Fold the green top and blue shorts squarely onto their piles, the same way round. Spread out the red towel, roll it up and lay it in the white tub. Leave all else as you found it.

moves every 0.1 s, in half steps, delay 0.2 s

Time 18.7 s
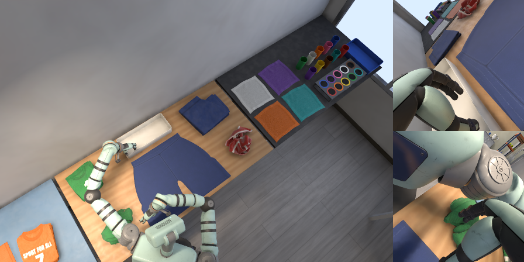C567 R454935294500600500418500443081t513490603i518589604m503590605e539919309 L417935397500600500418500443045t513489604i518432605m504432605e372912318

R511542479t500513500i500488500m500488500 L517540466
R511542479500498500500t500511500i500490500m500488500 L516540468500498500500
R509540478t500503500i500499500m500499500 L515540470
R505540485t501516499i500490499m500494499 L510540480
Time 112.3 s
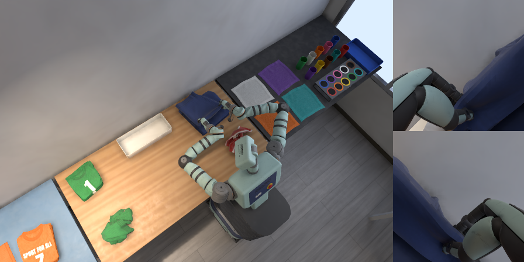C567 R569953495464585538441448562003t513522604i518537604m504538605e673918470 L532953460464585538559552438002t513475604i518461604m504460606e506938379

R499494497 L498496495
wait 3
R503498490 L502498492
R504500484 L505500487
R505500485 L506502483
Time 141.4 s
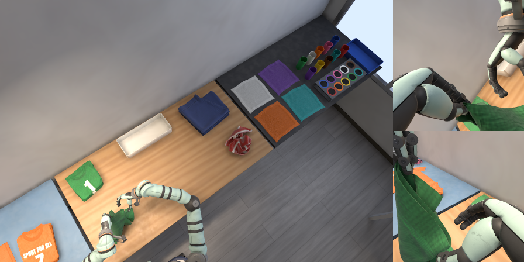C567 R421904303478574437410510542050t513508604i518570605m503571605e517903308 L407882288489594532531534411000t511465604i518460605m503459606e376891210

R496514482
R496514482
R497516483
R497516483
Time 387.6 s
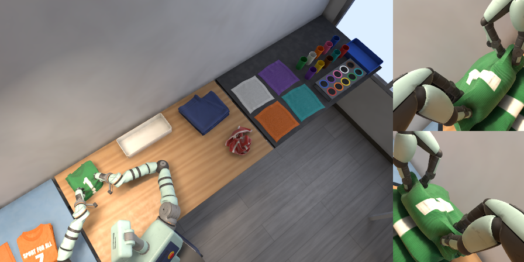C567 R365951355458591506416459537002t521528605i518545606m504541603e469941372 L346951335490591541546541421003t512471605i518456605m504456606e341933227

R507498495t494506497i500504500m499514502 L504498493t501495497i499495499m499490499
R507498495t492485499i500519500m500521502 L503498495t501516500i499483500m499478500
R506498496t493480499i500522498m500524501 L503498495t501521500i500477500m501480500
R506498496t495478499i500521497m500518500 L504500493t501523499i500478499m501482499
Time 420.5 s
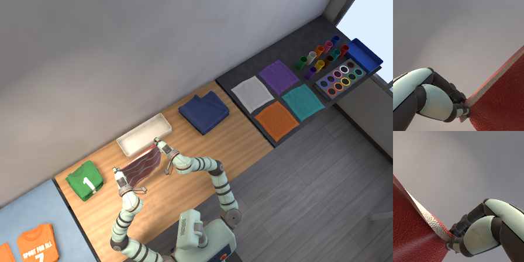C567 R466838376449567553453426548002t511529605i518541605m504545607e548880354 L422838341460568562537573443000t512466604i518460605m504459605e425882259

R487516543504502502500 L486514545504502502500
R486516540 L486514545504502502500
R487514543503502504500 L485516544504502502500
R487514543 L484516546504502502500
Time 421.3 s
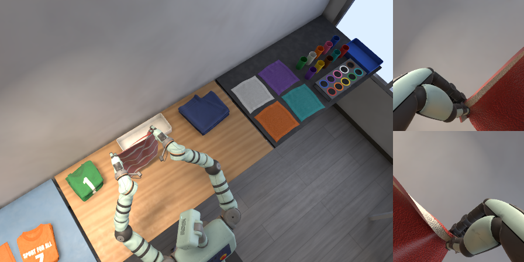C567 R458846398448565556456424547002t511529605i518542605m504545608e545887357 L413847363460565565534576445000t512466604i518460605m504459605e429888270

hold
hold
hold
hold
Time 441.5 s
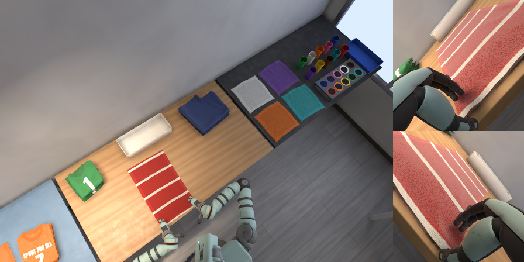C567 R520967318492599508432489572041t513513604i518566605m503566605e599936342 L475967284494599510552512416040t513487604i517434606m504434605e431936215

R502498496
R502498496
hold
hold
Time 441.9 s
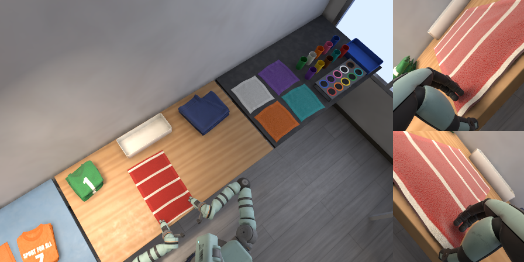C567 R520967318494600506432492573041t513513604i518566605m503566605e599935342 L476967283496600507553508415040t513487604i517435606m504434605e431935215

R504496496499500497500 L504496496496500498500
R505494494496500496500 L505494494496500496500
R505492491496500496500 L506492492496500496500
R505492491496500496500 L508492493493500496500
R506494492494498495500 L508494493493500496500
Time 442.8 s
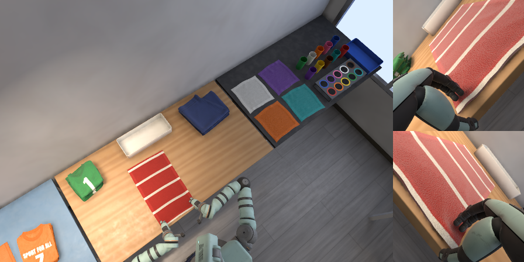C567 R522966316500600501431499573041t513513604i518566605m503566605e598931343 L477966281500600501553501415040t513487604i517435606m504434605e430932216

R494478495 L513476513500504500500
R495478493498502499500 L513476513500504500500
R495476493 L512476513500504500500
R493476492 L512476513500504500500
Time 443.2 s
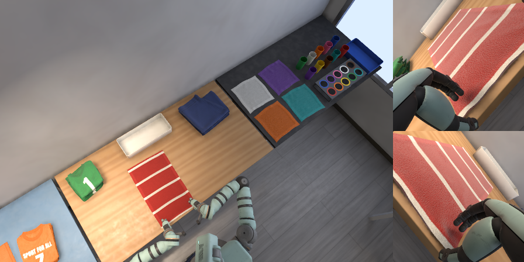C567 R521962314500600500432500573041t513513604i518566605m503566605e594927343 L480962284500600500550500413040t513487604i517435606m504434605e432928221

R494478495 L512478511
R497486496 L508486506502502501500
R499494497502502501500 L504494502
hold
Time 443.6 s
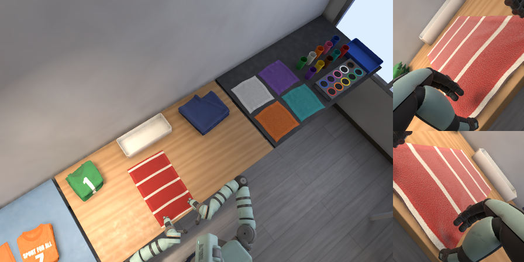C567 R519958314500600500432500574041t513513604i518566605m503566605e593923343 L482958287500600499548499412040t513487604i517435606m504434605e433925224

R502496496500500500500
hold
hold
hold
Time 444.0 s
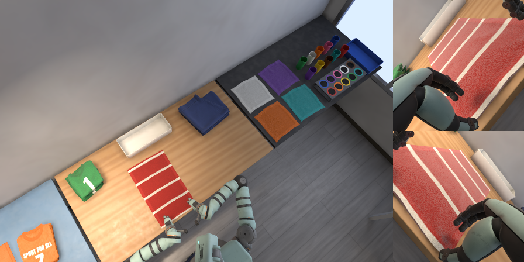C567 R519957313500600500433500574041t513513604i518566605m503566605e592923343 L482957287500600500547500412040t513487604i517435606m504434605e433925225

hold
hold
L499496497
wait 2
L503498499
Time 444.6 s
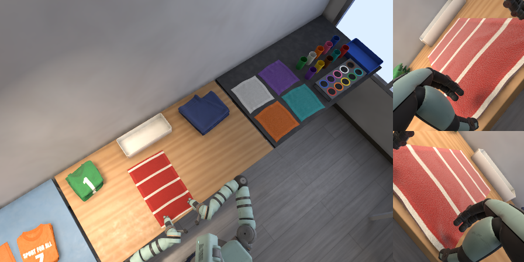C567 R519957313500600500433500574041t513513604i518566605m503566605e592923343 L482957287500600500547500412040t513487604i517435606m504434605e433925224

R500500500502500501500t500505500i500496500m500496500 L502500501t500495500i500506500m500505500
R497506501503502504500 L499506502504498502500
R496510503504504504500i500496500m500496500 L496510503505498503500t500495500i500506500m500505500
R496510503504504504500t500504500i500496500m500496500 L496510504505498503500t500499500i500501500m500501500
R496510503504504504500 L496510504505498503500t500492499i500506499m500502500
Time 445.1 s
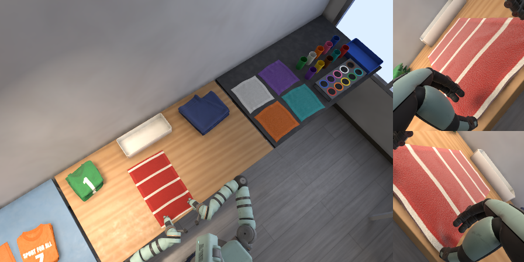C567 R519958314499600501433499574035t513516604i518564605m503563605e592924343 L482958288499600501548501412033t513484605i517439606m504438605e433926224

R496510503504504504500i500499500m500499500 L498510504507498504500t500499500i500501500
R496510503506502505500t501513497i499492499m500496499 L498510504507498504500t500495499i500504499m500502500
R496510503506502505500t500501500i500500501m500500501 L498510504505498503500t500501500i500498500
R497512501t500509498i500495499m500497499 L499512502504498502500
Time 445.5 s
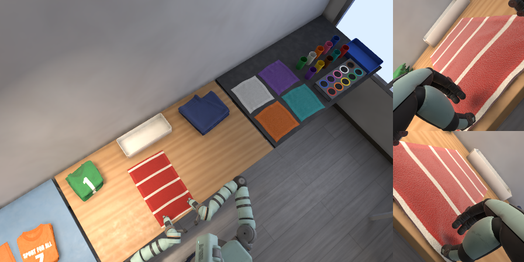C567 R517961315496600504436494576028t513520604i518560605m503560605e591926343 L481961289497600505549506413024t513479604i517444605m504441605e433930224

R500514500502502501500t499494502i500502501m500501501 L500514500
R501514498t499495501 L501514498502500501500
R501514498 L501514498
R501510498 L503510499
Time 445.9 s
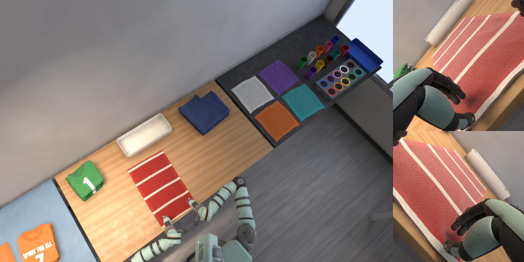C567 R517965316494600507437490577018t513526603i518556605m503558605e591930343 L480965290496600508550509414025t513479604i517442605m504442605e433933223

L503504499
R502498496
hold
hold
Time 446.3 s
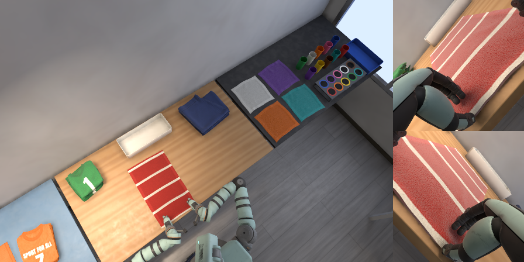C567 R517967316494600508437490577026t512520605i517558606m503559606e591932343 L480967290495600509550510414025t513480604i517442605m504442605e433936223

R501498498 L501498498
R501500498 L501500498
R501502498
R501502498
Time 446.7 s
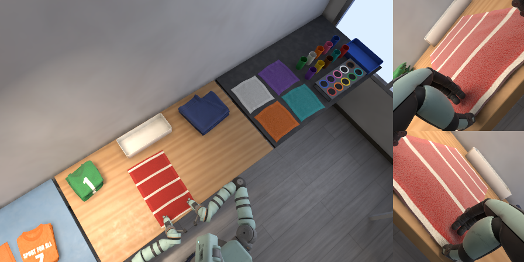C567 R517968316494599508437490577026t512520605i517558606m503559606e591932343 L480968290495600509550510414025t513480604i517442605m504442605e433936223

R501500498 L503500499
R501500498
R501502498
R501502498 L501496498
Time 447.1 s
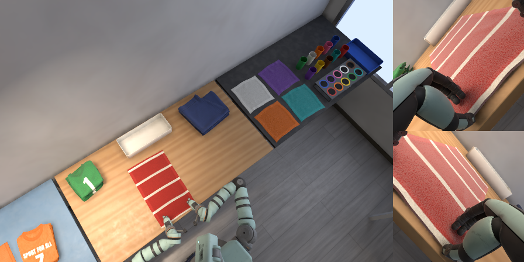C567 R517969316494600508437490577026t512520605i517558606m503559606e591933343 L480968290495600509550510414025t513480604i517442605m504442605e433936223

R501502498t501499500 L501498498
hold
L500500500
hold
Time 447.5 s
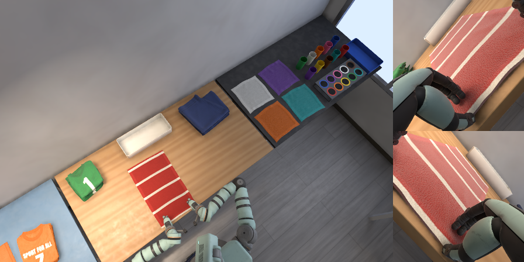C567 R517969316494599508437490577026t512521604i517558606m503559606e591933343 L480968290495600509550510414025t513480604i517442605m504442605e433936223

hold
R501502498 L503498499
L503500499
hold
Rm500500499
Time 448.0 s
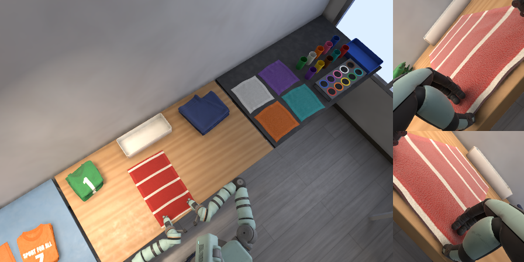C567 R517969316494600508437490577026t512520604i517558606m503559606e591933343 L480969290495600509550510414025t513480604i517442605m504442605e433937223

hold
Rt502498501
Lt500501501
Rm500500501 L501500498
hold
L500502500
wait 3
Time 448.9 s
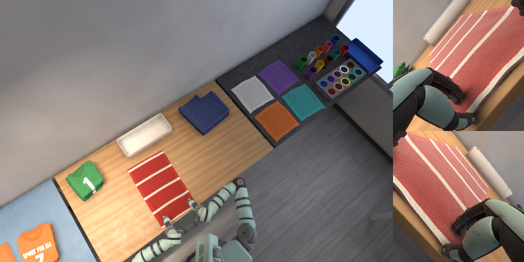C567 R517969316494600508437490577025t513521604i517558606m503559606e591933343 L480969290495600509550510414026t513480605i517442605m504442605e433937223

Rt502497501
Lt499501500
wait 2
R498504499t500504500i500494500m500494500 Lt500494500i500504500m500505500
R497502501t500505500 L499502502
R496502503i500494500m500494500 L498502504i500505500m500505500
R496502504t500505500i500493500m500494500 L497502505t500494500i500505500m500505500
R496502503t500505500i500493500m500494500 L497500505t500494499i500505500m500505500
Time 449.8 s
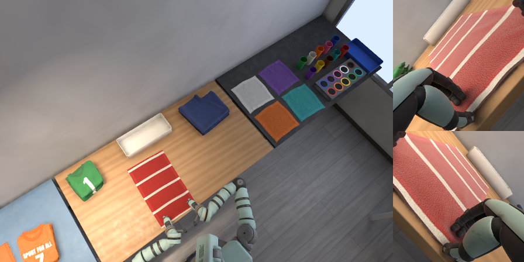C567 R516969316494600508437490577018t512523605i517554606m503554606e591933343 L480969291496600509550510414019t513477605i517445605m504446605e433937223

R496502503t500505500i500493500m500494500 L498500504t500494499i500505500m500505500
R498502504t501505500i500492499m500494499 L498502504t500494500i500505500m500505500
R499502502t501505500i500492499m500494500 L498500504i500505500m500505500
R499500502t501506500i500492498m500494500 L498500504t500495500i500505500m500505500
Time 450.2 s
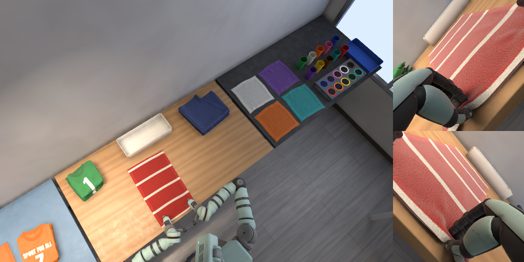C567 R515969317494599508437490577007t512528605i517547606m503547606e591934342 L479969292495600509550510414008t513472604i517451605m504451605e433937223

R496502503t500507500m500494500 L498502504t500493500i500506500m500505500
Rt500505499i500496499m500497499 L499502502t500492499i500506499m500505500
Rt502520493i498488495m501493497 L500502500t500497499i500507499m500506500
Rt504534484i497479489m501488493 Lt500495498i500503499
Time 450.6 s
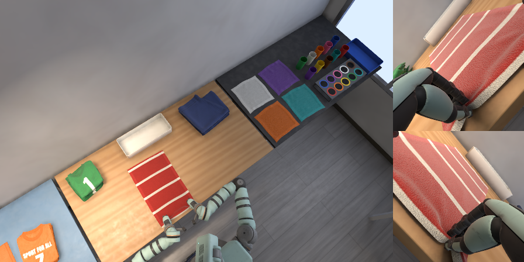C567 R515969318493599508437490577002t512528606i518542605m503543607e591934342 L478969293495599509550510414003t513470606i518455606m504455606e434938223

Rt507542476i497473484m501485491 L500502500t501479492i499512495m500506496
Rt507541476 Lt504464484i498519490m500509493
Rm500485491 Lt506456475i497525485m501512491
Li497525486m502511493
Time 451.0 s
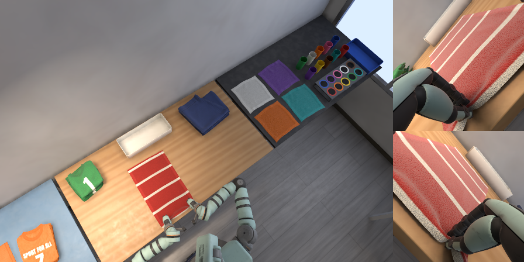C567 R515969318493599508437490577000t512530606i518541605m504543606e591934342 L478969293495599509550510414001t513471606i518458605m503458606e434937223

Li497526485
hold
R499498502498500499500 L500496500498500499500
R498490504496500498500 L497488501497500496500
R497480505494500499500 L496480503496502496500
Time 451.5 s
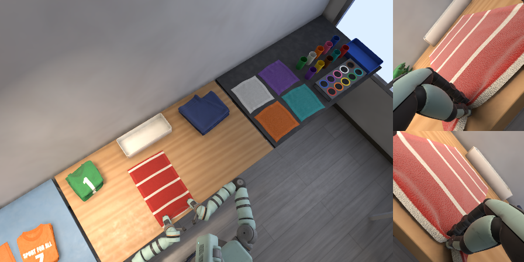C567 R515969318493599508437490577000t513530606i518541605m504542606e591934342 L478969293495600509550510414000t513469606i518456606m503459605e434938223

R498474504492500498500 L498474504496502496500
R498476504493500496500 L497474505496500496500
R495478509491500495500 L494478508492498494500
R492480512490500493500 L493480510490500493500
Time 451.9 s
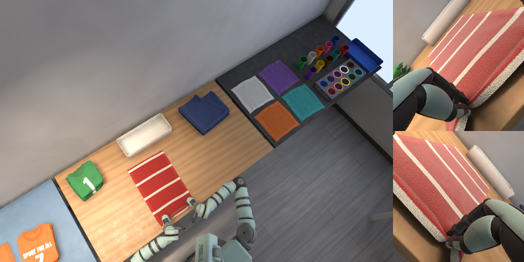C567 R514965319495600503437495577000t513530606i518541605m503542606e592930343 L477965294499600505550505413000t513469606i518456606m503459605e433933223

R492482512490500493500 L492482512490500493500
R493482510489502495500 L492480512490500493500
R493482510488502494500 L493480510491500491500
R492482512487500491500 L492482512489500490500
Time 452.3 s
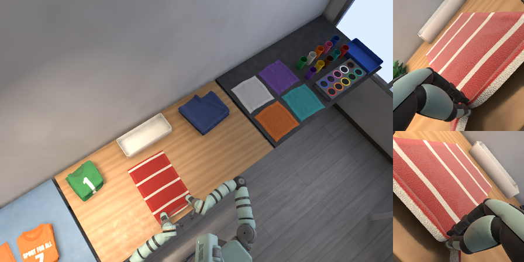C567 R512962322500600496437503577000t513530606i518541605m503542606e591928343 L476962296504600499550497414000t513469606i518456606m503459605e433931225

R490486515485500490500 L490488515485500490500
R489490517483500489500 L489490517483500489500
R489492517483500489500 L488492519484500487500
R489492517483500489500 L487492516484500487500
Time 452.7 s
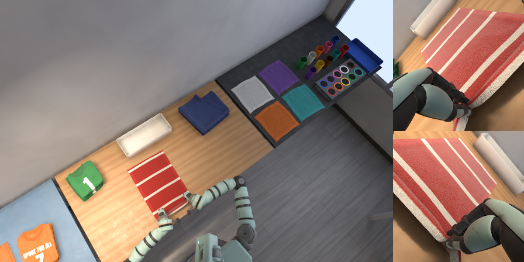C567 R510959324506599486438515577000t513530606i518541605m504541606e590925343 L474959299511599489550485414000t513469606i518456606m503459605e434927227

R487492516483500489500 L487490516484500487500
R487496516483498489500 L489494517481500488500
R489502517483498489500 L489502517481502488500
R489506517484498487500 L487508516483502489500
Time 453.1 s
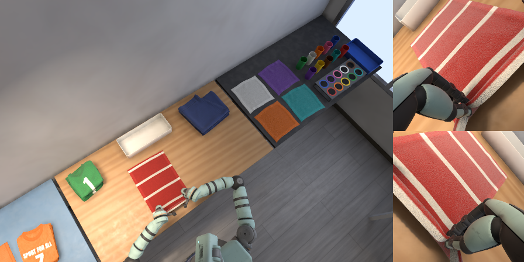C567 R508957328515595472440531574000t513530606i518541605m504541606e586924343 L471957303521595477547469417000t513469606i518456606m503459605e435925231

R489508517484498487500 L490510515483500489500
R490510515483500489500 L490508515483500489500
R490510515483500489500 L488508514483502489500
R491510513486498488500 L491510513485502490500
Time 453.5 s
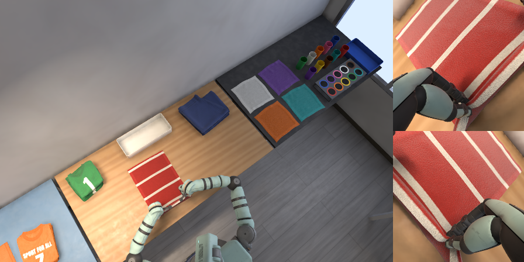C567 R505959332524588460443546568000t512530605i518540605m504541605e581924342 L469959306529588463543454423000t513469606i518457606m503459605e438925236

R493514510489498490500 L492514512488502492500
R494518508490500493500 L494518508490500493500
R495518509490500493500 L495520506489500495500
R496514507492500494500 L497514505493500496500
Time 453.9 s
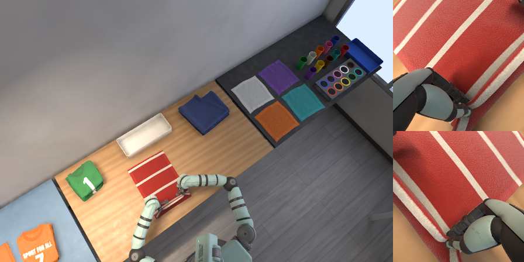C567 R503962335532580450447560560000t512530605i518540605m504541605e575925340 L466962310536580452537440429000t513469606i518457606m503459605e443925243

L499504502496500498500
hold
hold
hold
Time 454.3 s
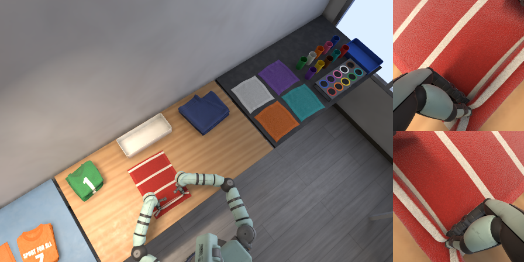C567 R502965336535576446449564557000t512530605i518540605m504541605e573926340 L466965311538576448536436432000t513469606i518457606m503459605e444926244

R501494498505500503500t505535482i497480489m501492495 L501494498505500503500t504464481i498521489m501506496
R500492500510500507500t501509498i500505501m500513502 L500492500511500505500t501491497i500497500m500486502
R501492498512500508500t500475501i501535503m499532502 L501492498512500506500t500525501i500473502m500464502
R503492499512500508500t500462499i500540501m500541500e506512501 L501492498512500508500t500538499i500463501m500462502e496514494
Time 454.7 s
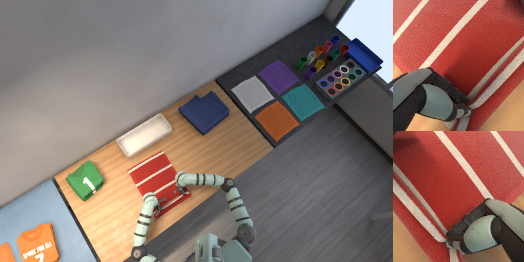C567 R502965336535578447449563559000t513530605i518540605m504541605e573926340 L466965311537577449536437431000t513469606i518457606m502459605e444926244

R503492499510502507500t501461498i499535499m498532498e506514501 L501492498512500508500t500540498i499465499m502473500
R501492498510502507500t500479497i499519496m499518497 L501494498511500505500t500522497i500479497m502484498
R502494496510500507500i499512497m498512498 L502494496511498505500i500492498m502490498
R502496496510500507500i499509497m499509498 L502494496510498507500i500496499m501492498
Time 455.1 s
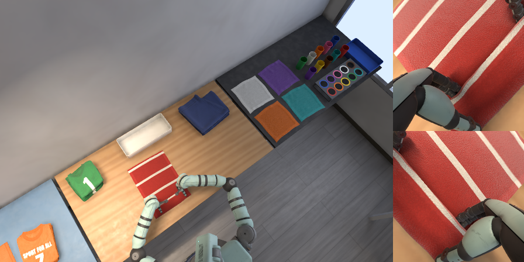C567 R502964337529584454445554564064t513500606i519576608m505577607e576927341 L465964311533584456540446426064t512499606i518423607m502423607e442928241

R503496495510500507500 L503494495510500507500
R504494496510500507500 L503494495512500506500i500499500m500497499
R504492496512502508500i501500500m500502500 L504492496512498506500m500501500
R504492493512502508500i501499500m500499501 L505492494510498507500
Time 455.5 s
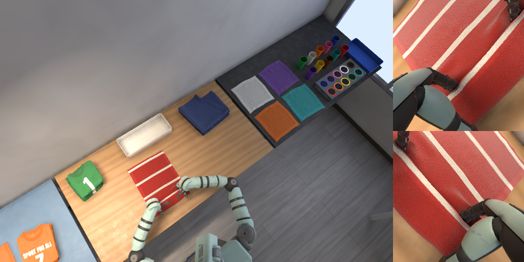C567 R502963336524589461443546568081t513493604i517587605m503588604e579928341 L465963311529589464543454422081t512507604i518414605m504413605e440929239

R504494493510500507500m500497501 L504494493510500507500t500499500m500502501
R504494496510500507500m500496501 L503494495510500507500
R504494496510500507500i500502499 L503494495510500507500
R503494495510502507500 L503494495512500506500
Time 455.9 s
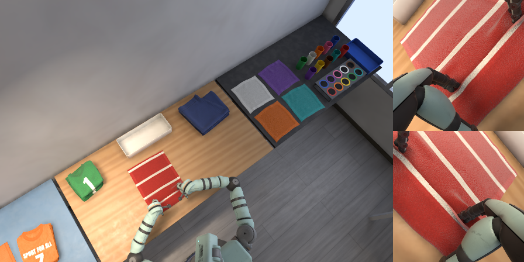C567 R502962336519593468441537572081t512493604i518584606m503589605e582928342 L466962310524593472546463419081t512507604i518414605m504413605e438929236

R503494495512502508500 L505494494512498506500
R505494494512500508500 L505494494512498508500
R505496494512500508500 L505496494512500508500
R504496493512500508500 L504496493512500508500
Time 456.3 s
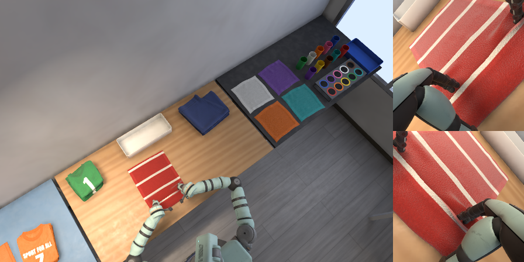C567 R503962335513596476439527575079t512493604i518582606m503586605e584929342 L466962310519596480548473417080t512506604i518414605m504414606e437930233

R504496493512500508500 L504496493512498508500
R504496493512502508500 L503496495512498508500
R505496494512502508500 L504498496509500509500
R504496496512500508500 L505496494511500510500
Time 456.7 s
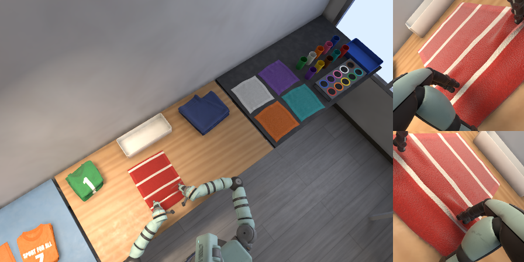C567 R503962335506599485438516577079t512493604i518582606m503586605e586929342 L467962309513599489550484415080t512506604i518414605m504414606e436931231

R504496496512500508500 L505496494512500508500
R504496493512500508500 L504496493511500505500
R503496495 L503496495507500504500
hold
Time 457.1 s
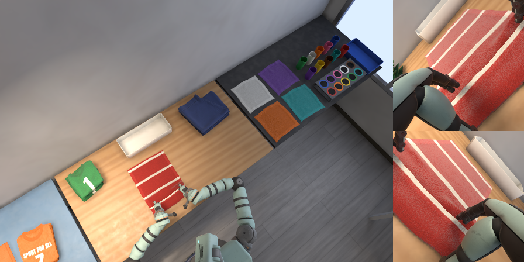C567 R504962334500600493438505578079t512493604i518582606m503586605e588930343 L467962309506600498551495414080t512506604i518414605m504414606e435932229

hold
hold
hold
R499500502502502501500 L499500502501498503500
R496504504 L496504504
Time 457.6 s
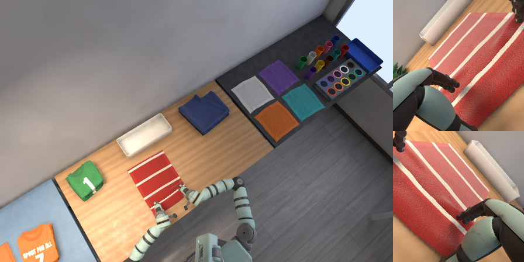C567 R504962334498600496438502578079t512493604i518582606m503586605e589931343 L467962308505600501551498414080t512506604i518414605m504414606e435933228

R495506506 L495504506
R495504506502500501500 L494504508
R496504504 L496504507501500503500
R496504504503500499500 L497504505
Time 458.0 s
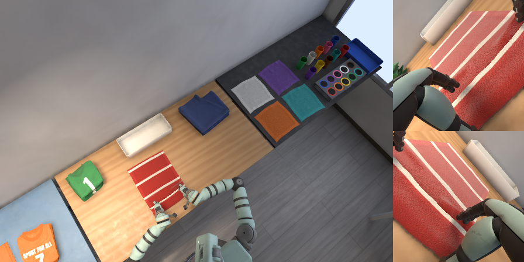C567 R503963335498600497438501579079t512493604i518582606m503586605e588932343 L466963309503600501552499414080t512506604i518414605m504414606e435934228

R498508504 L498508504
R500512500 L500512500
R501514498 L501514498
R501512498 L501512498
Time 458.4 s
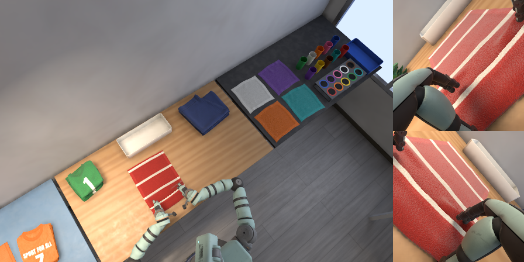C567 R502965336498600498438500579079t512493604i518582606m503586605e588933342 L465965311502600501552500414080t512506604i518414605m504414606e436935229

R501506498 L503506499
hold
Ri500504499
Ri500505498
